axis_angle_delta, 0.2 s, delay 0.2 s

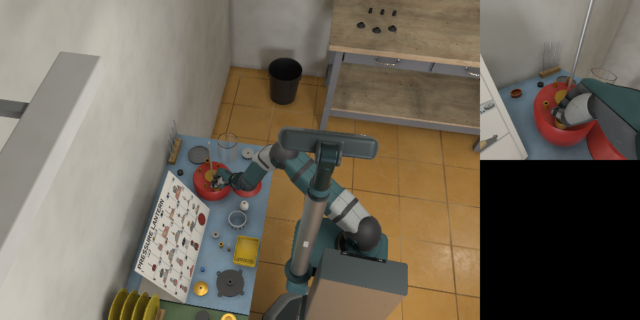R 353 570 90, -22 49 -85, 91 42 0, 0, tips 22 50 121, 16 56 124, 6 44 70. Base. Camera -653 230 1763, 57 13 -81, 21 -98 0

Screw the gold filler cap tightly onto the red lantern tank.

position: 0.0 -0.3 0.0; rotation: -0.98 0.22 -0.01 0.5; gripper: 2.2; thumb: -0.6 -3.0 0.3; index: -0.1 1.7 0.1; middle: 0.0 0.0 0.2
